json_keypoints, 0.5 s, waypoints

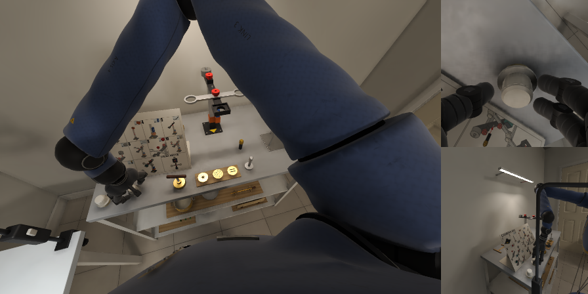R 466 300 46, 24 20 -95, -65 76 -1, 48, tips 0 -36 176, 15 36 178, -15 34 178. Base. Camera 131 -17 659, 61 -14 -78, -22 -98 0
{"arm": {"points": [436.4, 276.2, 159.4, 488.0, 274.2, 45.8, 443.6, 326.3, 45.3], "thumb": [0.0, -35.7, 176.4], "index": [15.2, 36.1, 177.7], "middle": [-15.2, 34.4, 178.0]}, "base": [0.0, 0.0, 0.000]}

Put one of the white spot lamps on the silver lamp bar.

{"arm": {"points": [435.2, 277.1, 158.6, 481.6, 281.3, 45.0, 447.9, 321.0, 44.6], "thumb": [0.0, -27.0, 176.3], "index": [15.2, 28.5, 177.7], "middle": [-15.2, 24.8, 178.0]}, "base": [-0.1, 0.0, 0.000]}
